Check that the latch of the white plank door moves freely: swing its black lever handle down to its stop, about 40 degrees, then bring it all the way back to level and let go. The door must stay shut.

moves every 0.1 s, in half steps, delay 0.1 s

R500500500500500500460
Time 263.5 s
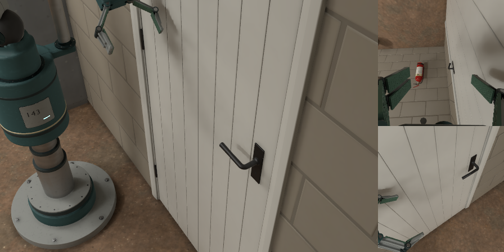C544 R455694549543564436586494551164e281576615

R504502491509504494460
R508506475523508484460
R513508462536514478500
R515508455541518475460
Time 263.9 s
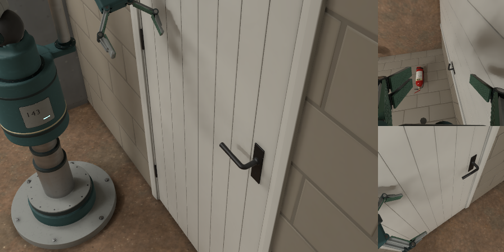C544 R456695545545567442587481545148e281576618

R517508452543518474460
R516508450545522474460
R517510448547526475460
R521512445552528478460
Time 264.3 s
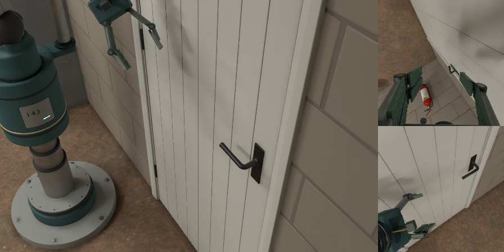C544 R460697535552575459585451519100e287575626

R522514441557532479460
R527514437560536482461
R529516435561538486500
R529516435560538491500
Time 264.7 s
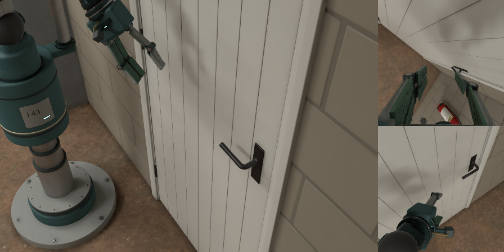C544 R465700521557580481575440471084e306571623

R529516437559540495500
R531518438557542498500
R534518440556542502500
R534518440557542504500
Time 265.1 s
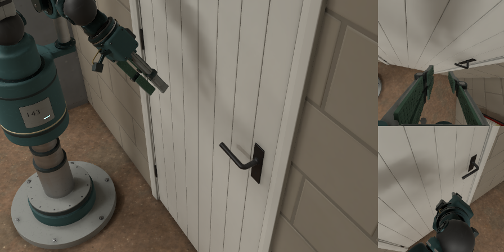C544 R472704507559581501555461426045e326569608

R538520440555542506500
R539522442554542509500
R539522444552544511500
R542522446551544514500
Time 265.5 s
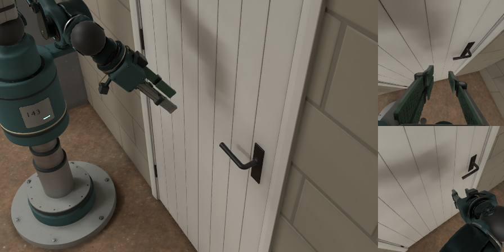C544 R480709493558580517526502403045e344572588

R544522447550544516500
R546524447550546516500
R545524451548546518500
R548526454544546519500
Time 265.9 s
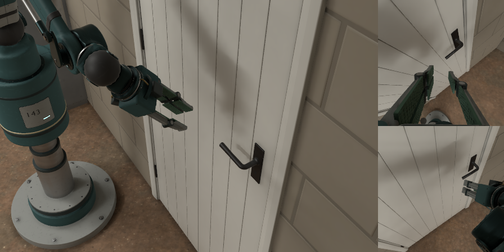C544 R490714481557577529489541410045e358579569

R551526458543548522500
R552526462540548520500
R549526467536544520500
R542522472529538517500
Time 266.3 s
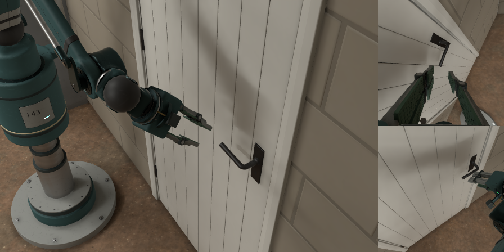C544 R501720472555576535452563439045e369587555

R534516481522530513500
R520510491512520507500
R507504496505510503500
hold
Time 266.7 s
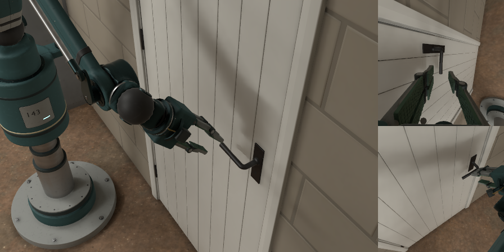C544 R508723468555576536436566460045e376592549

R499500498
R500500500
R505508503
R518524512
R532540519
